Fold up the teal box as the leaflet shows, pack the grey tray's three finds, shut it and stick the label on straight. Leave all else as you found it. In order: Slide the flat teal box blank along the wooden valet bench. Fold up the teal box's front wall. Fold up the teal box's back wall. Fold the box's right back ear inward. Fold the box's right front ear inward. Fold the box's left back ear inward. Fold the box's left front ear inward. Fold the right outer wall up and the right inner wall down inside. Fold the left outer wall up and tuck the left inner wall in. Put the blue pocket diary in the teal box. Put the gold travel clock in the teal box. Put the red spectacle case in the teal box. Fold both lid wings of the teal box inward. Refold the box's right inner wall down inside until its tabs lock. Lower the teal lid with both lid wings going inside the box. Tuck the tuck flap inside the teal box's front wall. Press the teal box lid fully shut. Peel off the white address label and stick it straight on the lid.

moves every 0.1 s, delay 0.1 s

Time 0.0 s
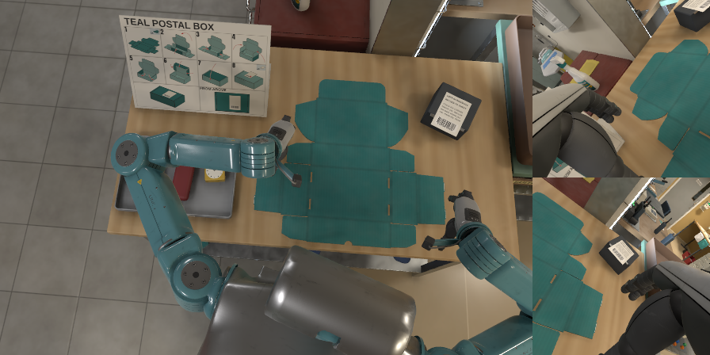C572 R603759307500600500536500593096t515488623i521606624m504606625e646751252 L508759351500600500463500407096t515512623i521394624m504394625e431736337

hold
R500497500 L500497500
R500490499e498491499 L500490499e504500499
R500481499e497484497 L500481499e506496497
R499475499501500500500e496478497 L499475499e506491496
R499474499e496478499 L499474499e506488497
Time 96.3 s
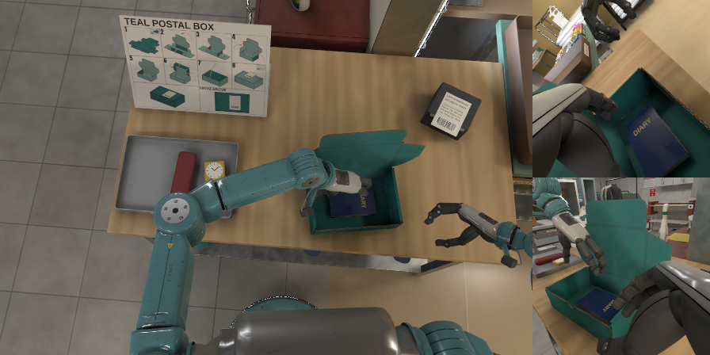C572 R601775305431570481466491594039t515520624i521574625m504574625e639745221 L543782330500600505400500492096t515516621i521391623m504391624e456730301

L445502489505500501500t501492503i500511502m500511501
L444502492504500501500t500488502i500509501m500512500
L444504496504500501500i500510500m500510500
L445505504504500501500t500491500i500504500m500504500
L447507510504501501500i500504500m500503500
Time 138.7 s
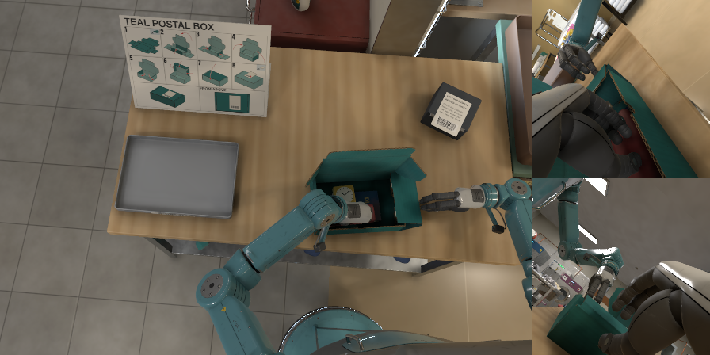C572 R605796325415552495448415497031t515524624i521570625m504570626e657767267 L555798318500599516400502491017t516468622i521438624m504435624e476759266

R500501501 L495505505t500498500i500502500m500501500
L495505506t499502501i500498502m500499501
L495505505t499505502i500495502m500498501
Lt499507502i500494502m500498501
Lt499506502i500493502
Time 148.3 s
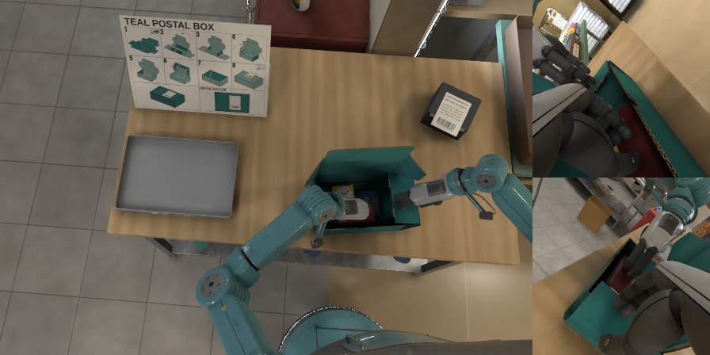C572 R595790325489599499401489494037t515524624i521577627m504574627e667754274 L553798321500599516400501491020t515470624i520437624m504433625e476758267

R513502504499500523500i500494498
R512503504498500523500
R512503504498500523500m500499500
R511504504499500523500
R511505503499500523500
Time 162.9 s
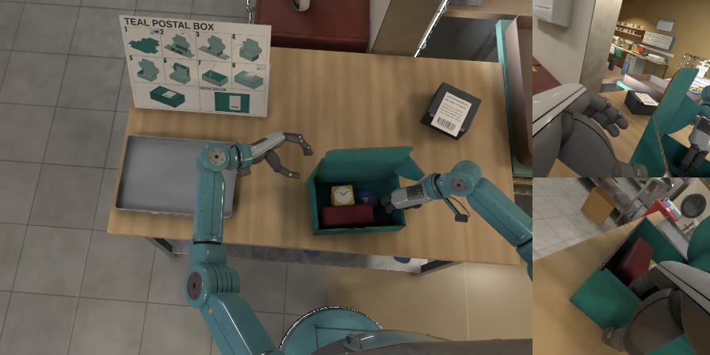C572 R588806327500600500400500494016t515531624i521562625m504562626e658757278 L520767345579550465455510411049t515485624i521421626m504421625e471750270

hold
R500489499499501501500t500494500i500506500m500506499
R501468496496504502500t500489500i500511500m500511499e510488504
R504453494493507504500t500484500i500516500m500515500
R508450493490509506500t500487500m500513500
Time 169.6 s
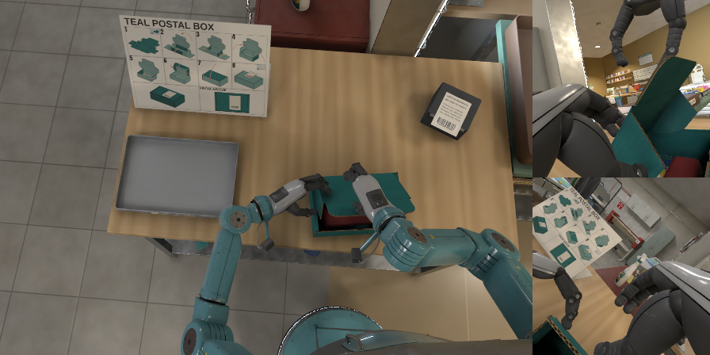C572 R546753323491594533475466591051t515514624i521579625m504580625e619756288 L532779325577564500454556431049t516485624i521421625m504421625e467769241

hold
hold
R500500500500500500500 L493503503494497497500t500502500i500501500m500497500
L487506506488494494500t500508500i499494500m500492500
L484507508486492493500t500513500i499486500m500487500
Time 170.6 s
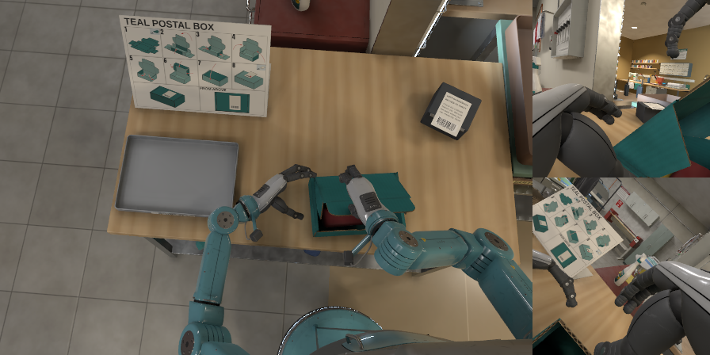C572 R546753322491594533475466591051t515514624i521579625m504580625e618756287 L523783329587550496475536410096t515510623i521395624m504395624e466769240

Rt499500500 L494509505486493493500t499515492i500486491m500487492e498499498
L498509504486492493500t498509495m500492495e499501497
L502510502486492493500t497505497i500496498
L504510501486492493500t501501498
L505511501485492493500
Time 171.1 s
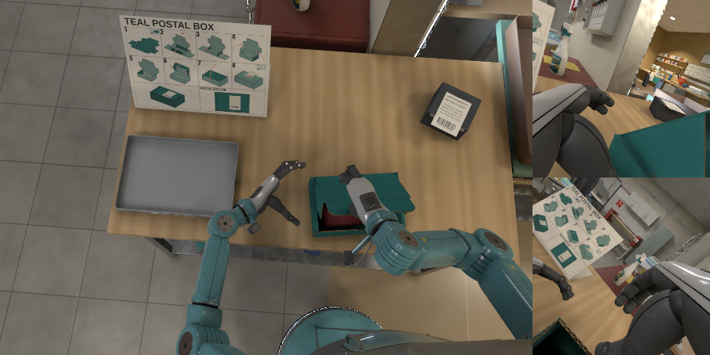C572 R546753322491594533475466591050t515514624i521579625m504580625e618756288 L522788331593536497493511401096t513527615i521378614m504379616e465769238

Rt500499500 L507511501485492493500
L507511501486493493500t500502499
L507511500486493493500
L507511500486492493500
L507510500487493494500
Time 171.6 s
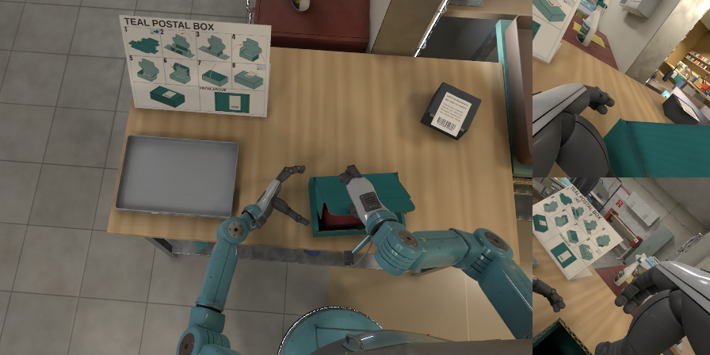C572 R546753322491594533475466591050t515514624i521579625m504580625e618756288 L526793332597524502505486401096t515528614i521378615m504379616e465769237

Rt501499500 L511507501492496496500
L515503501497498498500
L517502501
R500500500t501498500 L516501500
L515502497
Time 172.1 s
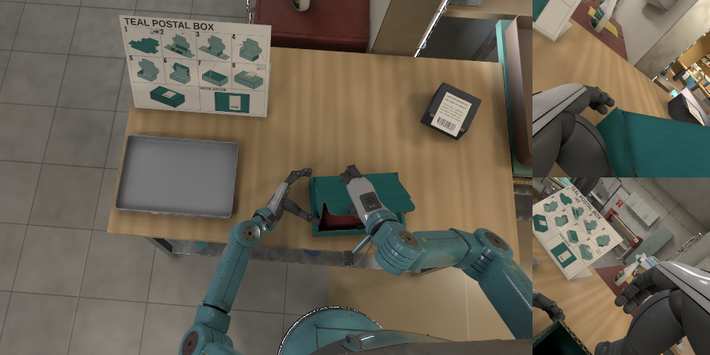C572 R546753322491594533475466591050t515514624i521579625m504580625e618756288 L532796332598520505510476403096t515528614i521379615m504379616e466770238

R500502498e502498501 L512502493
R500511489 L507502494
R500521480 Le496497501
R501529479 Li500501500
R501533485t500498501
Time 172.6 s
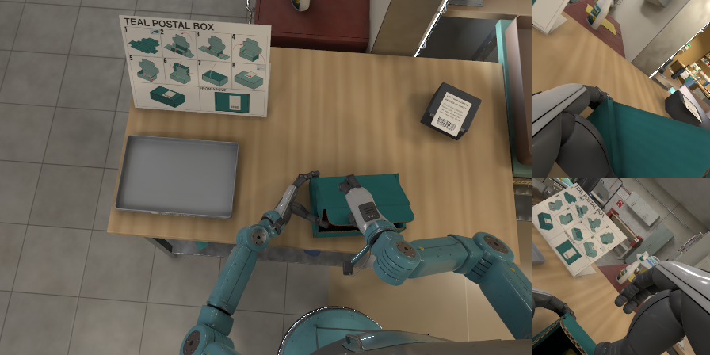C572 R546759317491594533475466590050t515514624i521579625m504580625e619758286 L537796330598520505510476403096t515528614i522378614m504379616e467770238

R500536495
R500537505 L500499501499501500500t504500500i499501500
R500530511500500500500 L497500500499506501500
R500520512501500500500t501495500e509502499 L493500499499511501500t505500500
R500513512t501496500 L490500499499514500500t505501499
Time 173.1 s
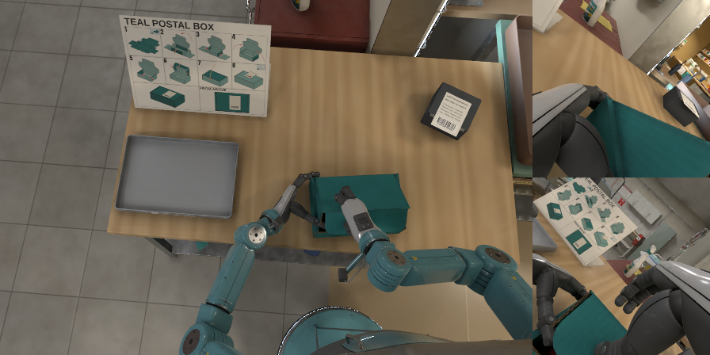C572 R546774317491594533475466591052t515513625i521579625m504580625e624765280 L536796330598521499504477403096t513527614i521379614m504379616e467770239

R500511511502500501500 L490500499499513499500
R501513506505500502500t500501500 L494500499500508500500
R501515500509500502500t499505500 Lt502501500m500501500
R501516497510500502500t500507500 Lt500501500
R501516497510500503500t500508500
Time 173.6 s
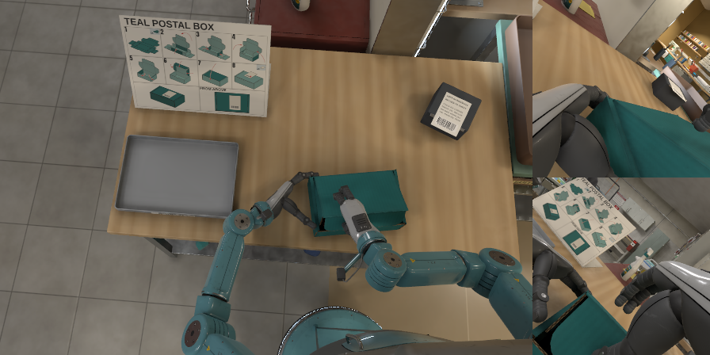C572 R546780318489590542476457587058t515507625i521579625m504580625e629767278 L533796329597520485490477403096t516528614i521378613m504376615e468769244

R501516496509501503500t500509500 Lt499500500i500502502m501503501
R502516496508501502500t501510500 Lm501504501
R501511499 Li500503502
R501507502503500500500t501507499 Lm500505501
Rt500503500i500496500m500499500 Li501504503
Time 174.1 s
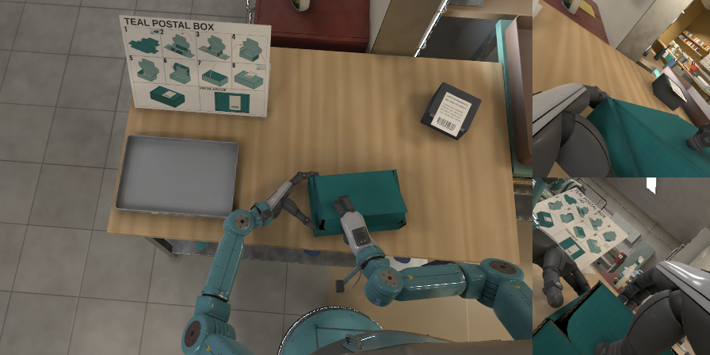C572 R546785316486585550478448582051t515514624i521581625m504580625e631770274 L533796329597520485490477403096t515528614i521377614m504377615e468769244

Rt500504500i500493500m500497500 Li501504503m500505502
R501504504499500499500
R500505504491500497500i500495500 Li500505502m500505502
R500507503483500495500t500503500i500497500m500499500e491494508 Li500505502
R499509500479500494500t500502500e489493509 Li500505502
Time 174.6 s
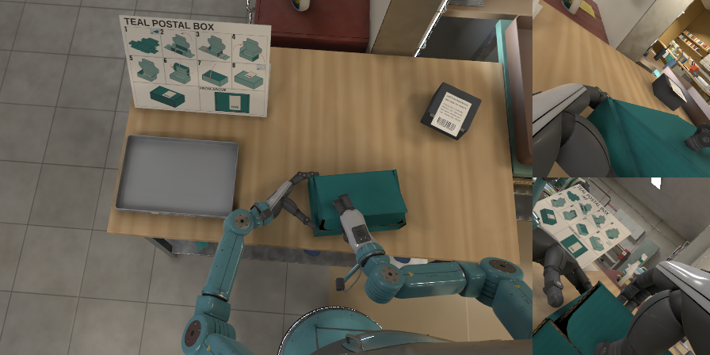C572 R546784316488590541476457587052t515513624i521580625m504581625e629769275 L533796329597520485490477403096t515528614i521379614m504377615e468769244

R500512495479500493500t500501500i500498500m500498500 Lm501506502
R500517488483500494500t500502500
R501523482486499495500t500504500i501493500
R501528480489499495500t500504500i501490500m501491500
R502532483 Li500499499m500503501
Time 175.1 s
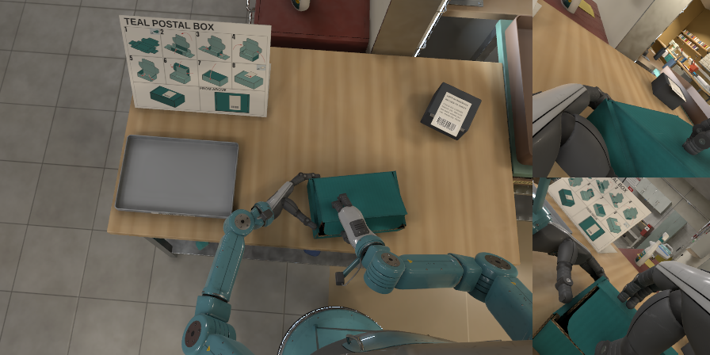C572 R546784312492597525476474593060t515517624i520591625m503593624e625768276 L533796329597520485490477403096t516528614i521382616m505380616e468769244

R499500503500500500500 L499501501i500498499
R499500503 Li500497499m500502501
Lm500499500
R500503499t500504500i500495500 Lm499496499
Rt500505499i500497500
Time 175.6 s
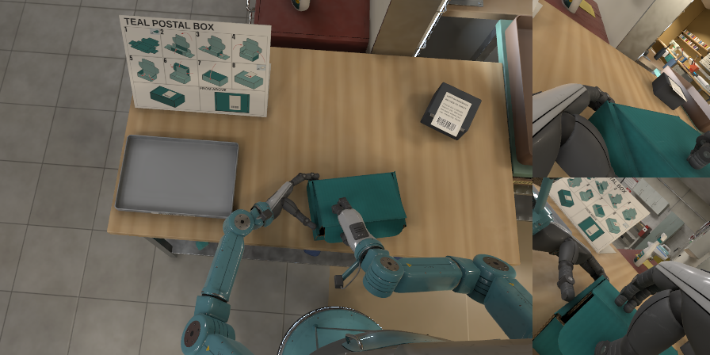C572 R546784312492596526476472593050t515515625i521580625m504581625e625769276 L533796329597520485490476403096t515528614i521379615m505382617e467769243

Rt500506499i500497500m500496500
R501499501t500505499i500496500
R503494499502497499500
R504488498504494499500t500505500i500496500m500496500
R503485500504495500500m500497500
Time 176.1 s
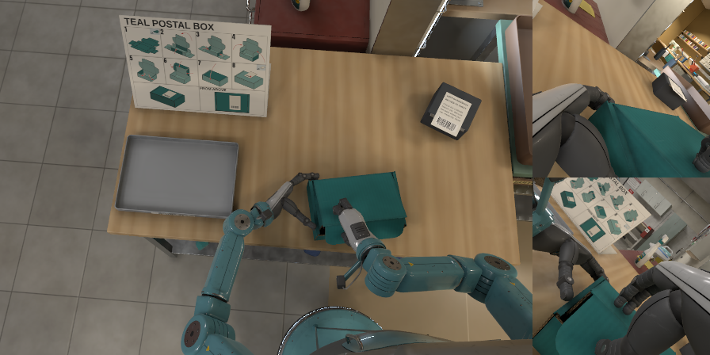C572 R546782311492596527473472592045t516518624i521577625m504578625e626768276 L533796329597520485490476403096t515528614i521379615m504379616e468769243

R502484502503497501500t499500500i500501500m500501500
R500483504502499501500t499494500i500505500m500504500
R500484504502500501500t498493500m500504500e498493507
Rt499493500
R500498500t499496500
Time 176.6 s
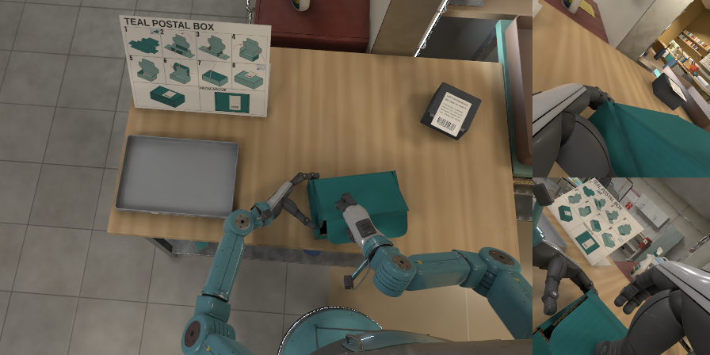C572 R547774313489594531470467590051t515514624i521579625m504580625e627766279 L533796329597520485490476403096t515528614i521379615m504379616e468769244

R500500500
hold
R500500499501500500500t500502500
R500500498502500500500 L500500499
hold
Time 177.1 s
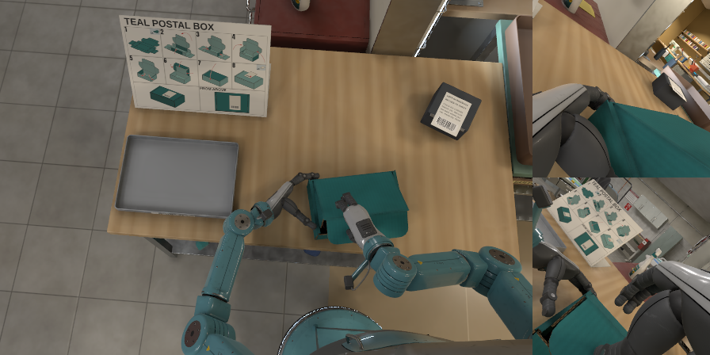C572 R547774312489594532470466589053t515512624i521580625m504580625e627765279 L533796329597520485490476403096t515528614i521379615m504379616e468769243

hold
hold
R500503506503499501500
R500505511505499502500t501502500
R500508514507500503500
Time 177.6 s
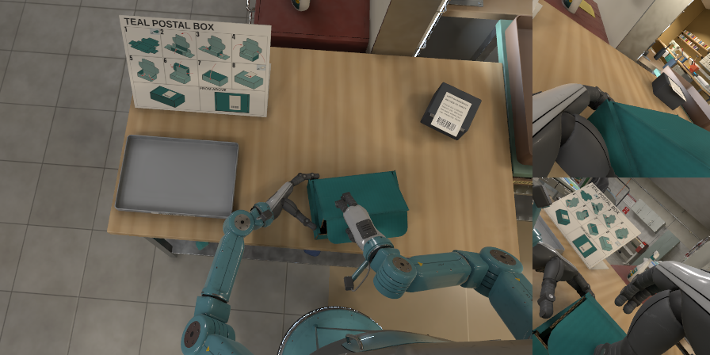C572 R547774314488593536470462588053t515512624i521580625m504580625e629765279 L533796329597520485490476403096t515528614i521379615m504379616e467769243

R500509513507500503500
R500507508t500504500
hold
Rt499505500 Lm501501500
Li499501500
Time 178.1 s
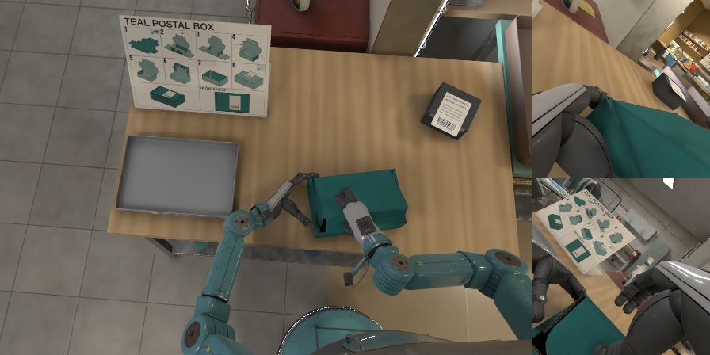C572 R547776317486590541471456585054t516511624i521580625m504580625e631766278 L533796329597520485490476403096t515528614i522378614m504378615e467769243

R500501502501500500500t500506500
R500501503503500501500t500506500
R500500504506500502500t500506500 Lm500502501
R500499505507500503500t500507500
R500499505507500502500
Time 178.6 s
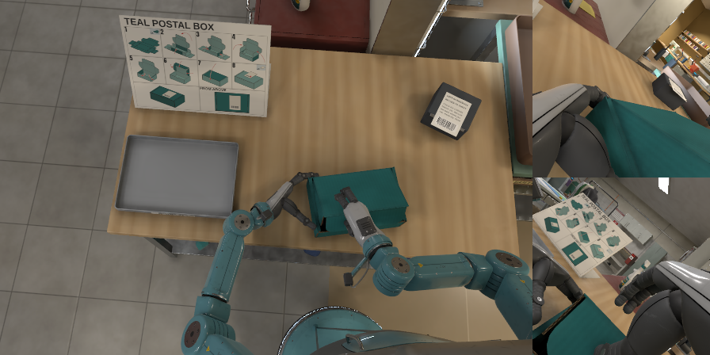C572 R546776318484588545471452583053t515512624i521580625m504580625e632766278 L533796329597520485490476403096t515528614i521378614m504377615e467769243

R500500504505500501500 Lm500504502
Rt501507500 Li500502501
hold
Rt502507500 Lm500505502
hold
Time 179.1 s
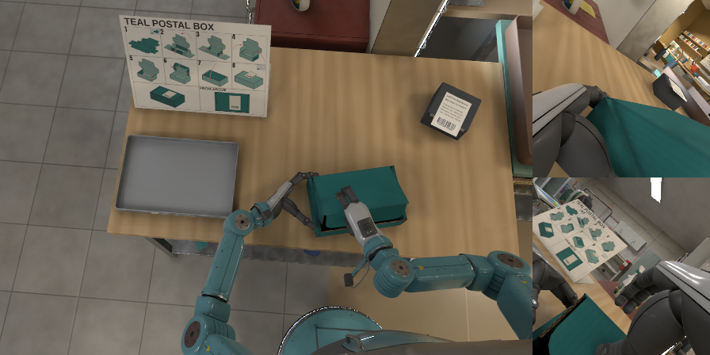C572 R547776319483585550472448580052t514513624i521580625m504580625e633767277 L532796329597521485490477403096t515528614i521378614m504376615e467769243

Lm499506502
R500505503498499500500
R501509503496498499500t503507500
R501511503494499498500 Li500502502m500507503
R500512503493500498500t502505500e500497503
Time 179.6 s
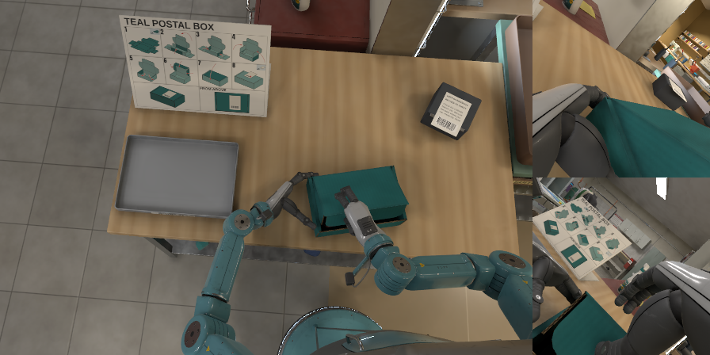C572 R547778319484588544470453583050t516515625i521580625m504580625e634767277 L532796329597521486490477403096t515528614i521378614m504377615e468769243

R499513503493500497500
R499512503492500497500t501504500 Li501503501m500507502
R499512502491500497500 Lm500507502
R499511502492500497500
R499508501495500498500 Lm500507502
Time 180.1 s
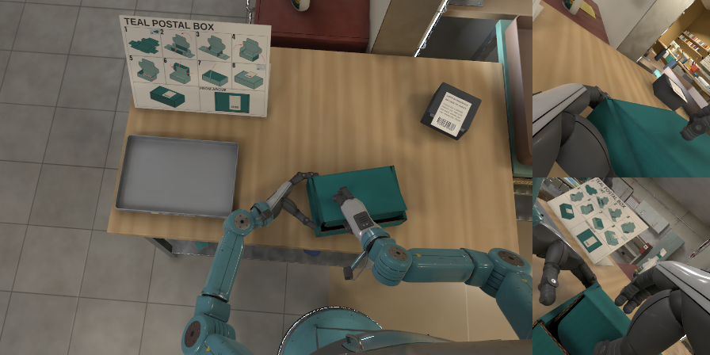C572 R547784319488594532467466588051t516514625i521580625m504580625e632766278 L532796329597521486491477403096t516528614i522380615m504378615e468769243

Rt500505499 Li500501501
hold
hold
hold
R501505495495500498500t499506500 Lm500507502
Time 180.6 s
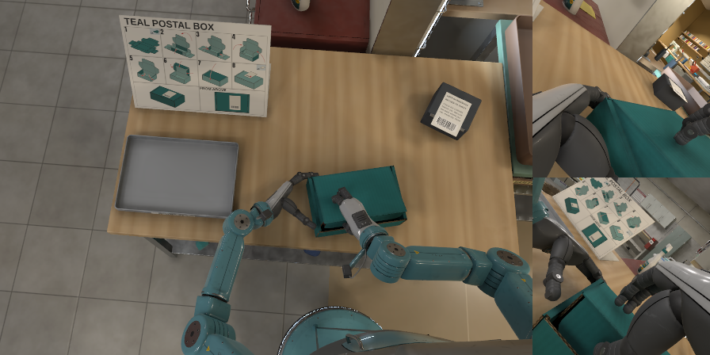C572 R547785319489595529467469589052t516513624i521580625m504580625e632766279 L532796329597521486491477403096t515528614i522379615m504378615e468769243

R502510488491500496500
R502512483491500497500 Li499500500
R502513481493500498500
R501513483t500501500i500499500m500497500 Li500499499
R501512487498499499500t500497500 Lm500496499
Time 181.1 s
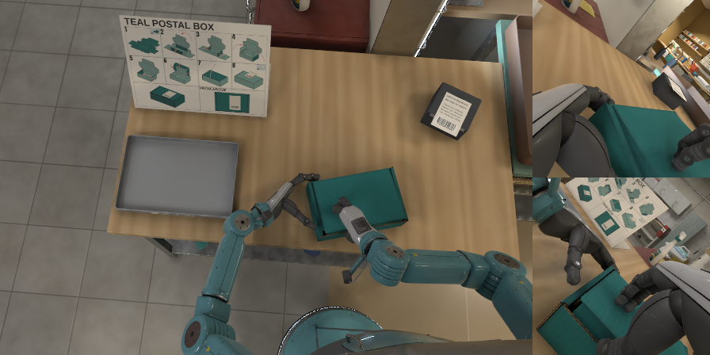C572 R548790312493598518466481592048t515518624i521580625m504583625e630767277 L533796329597520485490476403096t515528614i521380615m504384617e468769243

R501511491t500496500m500496500 Lm500494499
R501510493t500496500m500496500e502502498 Li500499500
Lm500497499
R500504497m500496500
hold
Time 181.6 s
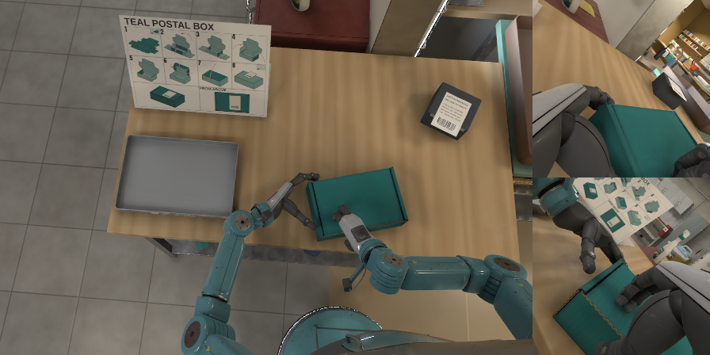C572 R548793309493598518466481592051t515514624i521580625m504582625e632769275 L533796329597520485490476403096t515528614i521379615m504378616e467769243

hold
R500498498t500506500i500494500m501493500 L493500504t500495503i500507505m500506504
R501490499t500510500i500489500m501488500 L485498507t500489507i500513508m500512508
R503472502500501500500t500504500i500497500m500499500 L472490503502502503500t500489507i500514509m500512508
R508459505501502500500t501514498i500492499m500497499 L465481497504504506500i500514507m500512506
R521465511505505499500t501500500i500498500m500497500e507488512 L473476495508507512500t500494503i500513504m500513503
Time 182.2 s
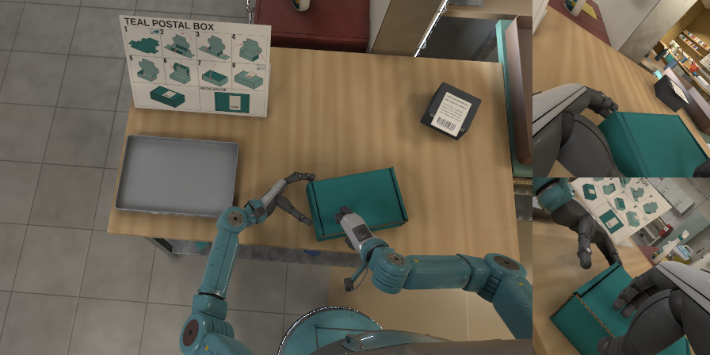C572 R549785309494598518466481592038t515521624i521573625m504575626e630766278 L524794330596523484489478403096t515518621i521391623m504389623e463765244

R535480518508509499500t500502500i500496500e522491507 L489475496511510516500t500491503i500512502m500512501
R543491523510511499500t500497501i500501500m500498500e531495501 L499476497512512519500t500487503i500510500m500511500
R545495525511511499500t500511498i500493499m500498499e534496497 L502477497512512520500t500488502i500510500m500512500
R545496525511511499500t500501500i500499500m500498500e535495495 L502478496513512519500t500493501i500511500m500513501
R545497525511512499500t500505499i500496499m500497499e534495493 L504479497513512519500t500492500i500512500m500512500
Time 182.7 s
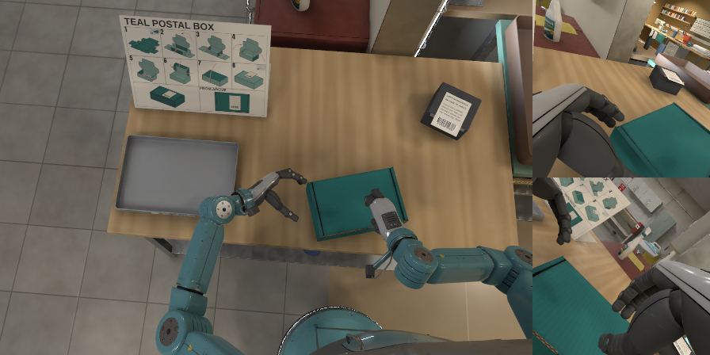C572 R567777319499595532479469593029t516525624i521569625m504570625e642764279 L519783328582552476477491403083t515505624i521407625m504406625e455757246

R544498525511512499500t499495501i500503500m500499500e531494492 L506481499512511519500t500489500i500511500m500512500
R544498526512512499500e529494491 L508484500512511519500t500489500i500511500m500512500
R541500528513512499500i500503501e524495492 L511487500512512519500t500490500i500512500m500512500
R539502531514514499500e517497493 L514489501513512519500t500490500i500511500m500511500
R535505536515515499500t500499500e508499495 L516491503513512519500t500490500i500506500m500505500
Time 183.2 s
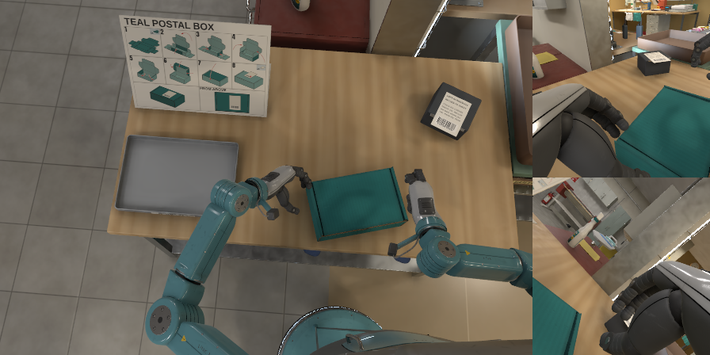C572 R592776335510585552500448585029t515525624i521569625m504568625e659760274 L522775327550584478456502410048t515490625i521427626m504427625e453747255

R531507539516516499500e499502498 L518493504512512519500t500490500i500503500m500504500
R527509541516517498500e490505502 L519495504512512519500t500489500
R524511542517517498500e482506506 L519496504513511519500t500494499i500506499m500504499
R523511544518517499500e475505509 L519496504513511519500t500498500i500501500m500501500
R521510541517516499500e472504510 L519497503512511518500t500498500i500501500
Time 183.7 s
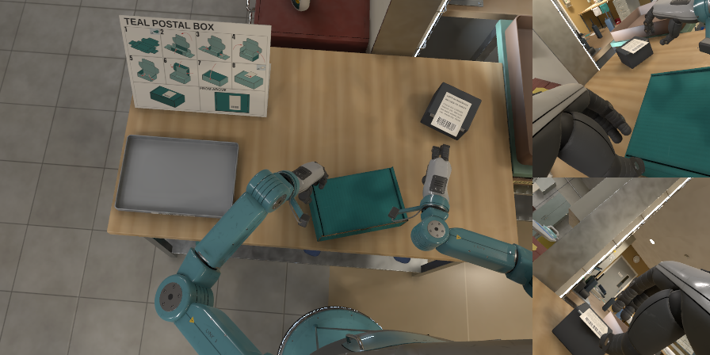C572 R609779356530566568521425563029t515525624i521569625m504569625e653762276 L530773330514599493437503422027t515476624i521434625m504433625e460743266

R513506526510510499500 L512498502507507512500t501489498i500504499m500502499
R504502509504504500500 Lt500497500i500498500m500499500
hold
L500500500500500499500t499504501
hold
